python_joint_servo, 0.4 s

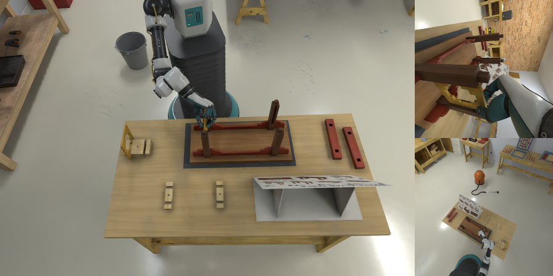R joints 54 7 86 -146 84 98, 672 -99 199, 68 -16 -72, 24 97 1, 12, tips 15 31 125, 24 57 127, 7 59 125, -9 40 59, -21 38 54. Torso joints 258. Base. Camera 1313 -198 1156, -51 8 -85, 25 97 -6
arm.servo_j([0.942, 0.114, 1.500, -2.553, 1.469, 1.706])
arm.gripper.move(0.012)
arm.move_thumb(0.015, 0.031, 0.125)
arm.move_index(0.024, 0.057, 0.127)
arm.move_middle(0.007, 0.059, 0.125)
arm.move_ring(-0.009, 0.040, 0.059)
arm.move_little(-0.021, 0.038, 0.054)
torso.move(0.258)
base.move(0.000, 0.000, 0.000)

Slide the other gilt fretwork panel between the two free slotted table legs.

arm.gripper.move(0.037)
arm.move_thumb(0.015, 0.021, 0.124)
arm.move_index(0.023, 0.073, 0.125)
arm.move_middle(0.007, 0.072, 0.126)
arm.move_ring(-0.010, 0.040, 0.065)
arm.move_little(-0.021, 0.039, 0.059)
